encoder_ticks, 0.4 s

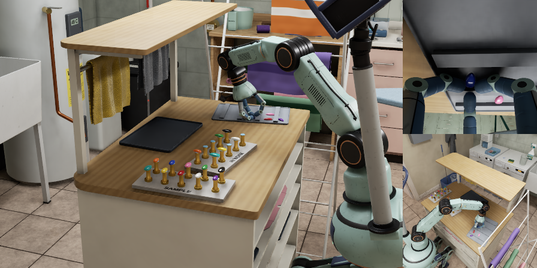R joints 35 32 67 -8 88 80, 397 -338 859, -41 -4 -91, -36 -91 20, 13, tips 0 -16 133, 12 9 132, -10 6 130. Torso joints 82. Base. Camera -60 1735 1600, 29 -89 -36, -95 -31 0
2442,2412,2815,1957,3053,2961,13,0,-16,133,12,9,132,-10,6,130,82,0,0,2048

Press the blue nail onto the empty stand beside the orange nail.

2439,2400,2805,1957,3075,2961,0,0,-13,130,11,6,131,-10,6,130,82,0,0,2048
